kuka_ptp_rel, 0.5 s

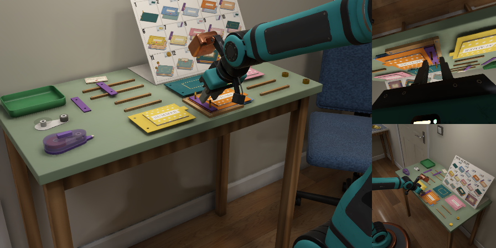R joints 16 -23 137 1 27 -2, 513 -126 847, 60 -16 -78, 26 97 0, 28. Camera -173 749 1340, 59 -67 -46, -75 -66 0

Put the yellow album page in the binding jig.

PTP_REL {A1 -12.57, A2 7.92, A3 -10.37, A4 -5.28, A5 18.45, A6 15.10}
GRIP(104.0)
